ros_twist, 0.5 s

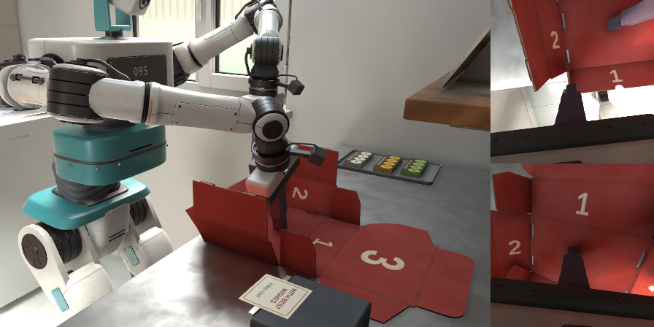R 552 -51 16, -4 38 -92, -3 -92 -38, 0. L 435 66 93, -5 0 -100, -1 -100 0, 0. Base. Camera 877 -794 404, -46 83 -30, 87 49 3

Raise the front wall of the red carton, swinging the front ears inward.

right_twist: {linear: {x: 0.000, y: 0.000, z: 0.000}, angular: {x: 0.00, y: 0.00, z: 0.00}}
right_gripper: {position: 0.000}
left_twist: {linear: {x: 0.071, y: -0.002, z: -0.014}, angular: {x: 0.01, y: 0.13, z: 0.00}}
left_gripper: {position: 0.000}
cmd_vel: {linear: {x: 0.000, y: 0.000}, angular: {z: 0.000}}
